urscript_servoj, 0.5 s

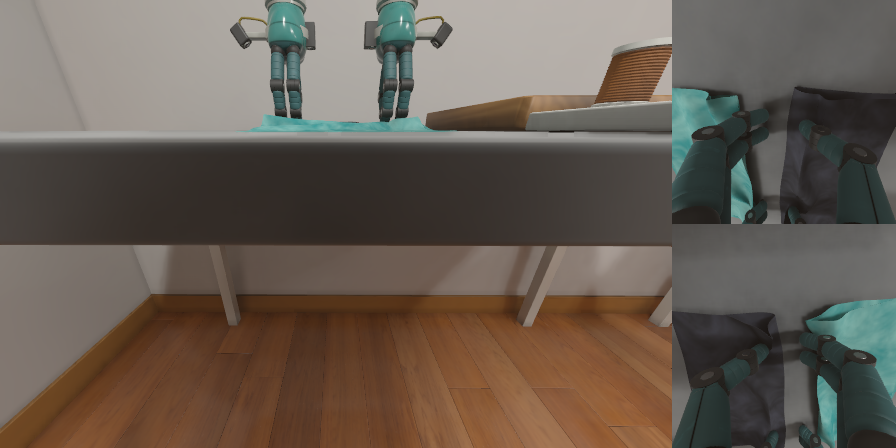R joints 131 50 -75 76 -79 98 56, 600 -89 18, -3 0 -100, -100 0 3, 34, tips 0 -26 145, 12 25 147, -12 25 147. L joints 130 47 -73 75 -81 99 58, 600 74 18, -4 0 -100, 100 1 -4, 33, tips 0 26 145, 12 -25 146, -12 -25 147. Torso joints 243. Base. Head 0 23. Camera 176 0 3, 92 0 -39, 0 -100 0
servoj([2.2853, 0.8666, -1.3129, 1.3304, -1.3865, 1.7148, 0.9846]) # right
rq_move(186) # right
set_thumb([0.000, -0.026, 0.145]) # right
set_index([0.012, 0.025, 0.147]) # right
set_middle([-0.012, 0.025, 0.147]) # right
servoj([2.2698, 0.8238, -1.2735, 1.3015, -1.4110, 1.7347, 1.0110]) # left
rq_move(188) # left
set_thumb([0.000, 0.026, 0.145]) # left
set_index([0.012, -0.025, 0.146]) # left
set_middle([-0.012, -0.025, 0.147]) # left
set_torso([0.243])
set_base([0.000, 0.000, 0.0000])
set_head([0.0016, 0.4003])

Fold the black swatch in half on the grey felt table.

servoj([2.2877, 0.8314, -1.3192, 1.2414, -1.3974, 1.7196, 0.9293]) # right
rq_move(184) # right
set_thumb([0.000, -0.026, 0.146]) # right
servoj([2.2729, 0.7911, -1.2807, 1.2169, -1.4232, 1.7360, 0.9566]) # left
rq_move(184) # left
set_thumb([0.000, 0.027, 0.146]) # left
set_base([0.000, 0.000, -0.0001])
